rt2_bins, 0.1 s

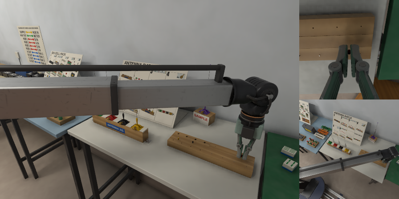R 794 679 61, 0 0 -100, 100 0 0, 4. Base. Camera 796 122 476, -51 76 -41, 83 55 -2

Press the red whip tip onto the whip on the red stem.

0 112 127 142 128 128 128 255 128 128 128
